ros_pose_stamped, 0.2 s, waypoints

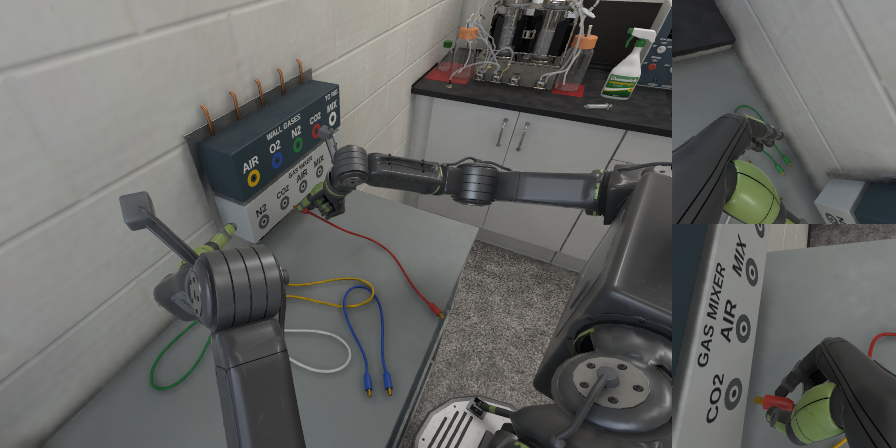R 664 40 161, 63 49 -60, 7 -80 -59, 3, tips 16 33 124, 16 58 126, 7 45 63, -11 43 56, -22 42 51. L 533 360 342, 69 -62 -37, -37 -74 56, 96, tips 15 12 123, 21 -106 124, 4 -106 125, -13 -107 122, -28 -104 102. Base. Camera 158 482 694, 51 -55 -66, -76 -65 -4
right_pose: {position: {x: 0.6636, y: 0.0400, z: 0.1613}, orientation: {x: -0.890, y: 0.073, z: -0.330, w: 0.305}}
right_gripper: {position: 0.0033}
right_thumb: {thumb_x: 0.0158, thumb_y: 0.0333, thumb_z: 0.1245}
right_index: {index_x: 0.0157, index_y: 0.0581, index_z: 0.1259}
right_middle: {middle_x: 0.0065, middle_y: 0.0451, middle_z: 0.0627}
right_ring: {ring_x: -0.0105, ring_y: 0.0431, ring_z: 0.0558}
right_little: {little_x: -0.0220, little_y: 0.0417, little_z: 0.0510}
left_pose: {position: {x: 0.5326, y: 0.3603, z: 0.3418}, orientation: {x: 0.827, y: -0.038, z: 0.433, w: 0.357}}
left_gripper: {position: 0.0960}
left_thumb: {thumb_x: 0.0150, thumb_y: 0.0120, thumb_z: 0.1231}
left_index: {index_x: 0.0211, index_y: -0.1057, index_z: 0.1242}
left_middle: {middle_x: 0.0040, middle_y: -0.1062, middle_z: 0.1253}
left_ring: {ring_x: -0.0126, ring_y: -0.1069, ring_z: 0.1215}
left_little: {little_x: -0.0281, little_y: -0.1044, little_z: 0.1022}
base: {forward: 0.0000, left: 0.0000, turn_left: 0.000}

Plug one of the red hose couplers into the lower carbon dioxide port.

right_pose: {position: {x: 0.6690, y: 0.0409, z: 0.1610}, orientation: {x: -0.890, y: 0.073, z: -0.330, w: 0.305}}
right_gripper: {position: 0.0000}
right_thumb: {thumb_x: 0.0178, thumb_y: 0.0492, thumb_z: 0.1194}
right_index: {index_x: 0.0182, index_y: 0.0419, index_z: 0.1199}
right_middle: {middle_x: 0.0065, middle_y: 0.0451, middle_z: 0.0626}
right_ring: {ring_x: -0.0107, ring_y: 0.0434, ring_z: 0.0555}
right_little: {little_x: -0.0214, little_y: 0.0410, little_z: 0.0513}
left_pose: {position: {x: 0.5329, y: 0.3595, z: 0.3418}, orientation: {x: 0.825, y: -0.036, z: 0.437, w: 0.356}}
base: {forward: 0.0005, left: 0.0000, turn_left: -0.001}
